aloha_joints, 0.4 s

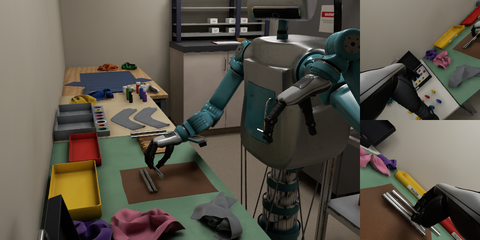R joints 32 14 -58 104 -22 -68 60, 519 -17 56, 44 6 -90, 89 10 44, 8, tips 15 32 124, 21 55 125, 5 56 126. L joints -4 60 63 135 84 -113 19, 292 442 312, 0 0 -100, -100 0 0, 96, tips 15 12 123, 21 -106 124, 4 -106 125. Torso joints 340. Base. Camera 749 1102 589, -27 -91 -31, -96 28 0
[-0.061, 1.053, 1.095, 2.359, 1.465, -1.969, 0.338, 1.00, 0.015, 0.012, 0.123, 0.021, -0.106, 0.124, 0.004, -0.106, 0.125, 0.553, 0.246, -1.009, 1.810, -0.392, -1.184, 1.044, 0.09, 0.015, 0.032, 0.124, 0.021, 0.055, 0.125, 0.005, 0.056, 0.126, 0.340, 0.000, 0.000, 0.000]

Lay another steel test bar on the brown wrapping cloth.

[-0.062, 1.051, 1.095, 2.359, 1.464, -1.968, 0.337, 1.00, 0.015, 0.012, 0.123, 0.021, -0.106, 0.124, 0.004, -0.106, 0.125, 0.540, 0.148, -1.047, 1.670, -0.543, -1.197, 1.153, 0.00, 0.017, 0.052, 0.118, 0.020, 0.043, 0.120, 0.005, 0.048, 0.122, 0.340, 0.000, 0.000, 0.000]
